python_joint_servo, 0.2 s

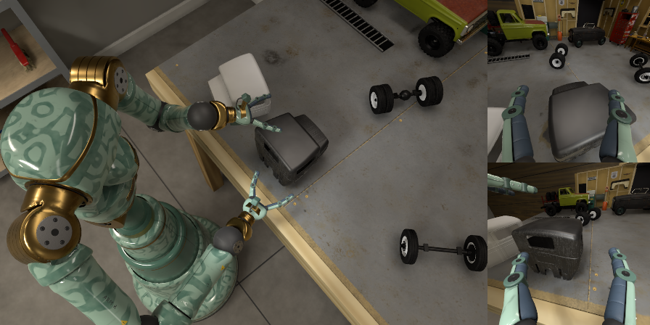R joints 43 37 -70 106 22 -5 121, 409 51 128, 49 86 -11, 87 -50 -4, 83, tips 0 -50 96, 0 49 97. L joints 5 18 -13 141 -23 -80 123, 393 211 196, 89 33 -31, 34 -94 -2, 83, tips 0 50 97, 0 -49 97. Torso joints 478. Camera 444 -297 963, -12 43 -89, 99 12 -8
right.servo_j([0.748, 0.642, -1.226, 1.844, 0.376, -0.084, 2.109])
right.gripper.move(0.083)
right.move_thumb(0.000, -0.050, 0.096)
right.move_index(0.000, 0.049, 0.097)
left.servo_j([0.088, 0.321, -0.224, 2.454, -0.409, -1.393, 2.151])
left.gripper.move(0.083)
left.move_thumb(0.000, 0.050, 0.097)
left.move_index(0.000, -0.049, 0.097)
torso.move(0.478)

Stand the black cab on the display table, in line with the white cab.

right.servo_j([0.729, 0.724, -1.205, 1.926, 0.381, -0.075, 2.104])
left.servo_j([0.201, 0.301, -0.213, 2.431, -0.368, -1.504, 2.085])
left.move_index(0.000, -0.049, 0.096)
